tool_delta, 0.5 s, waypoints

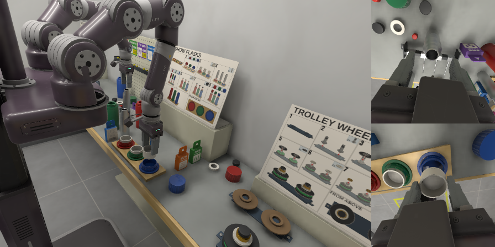R -95 479 683, 0 100 -1, 67 0 -74, 53. L -335 409 1260, 0 100 -1, 65 -1 -76, 69. Base. Camera 598, 5 46 89, 99 -10 0

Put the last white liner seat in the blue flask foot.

R503500532499500500496 L499499550500500500497 B500500500
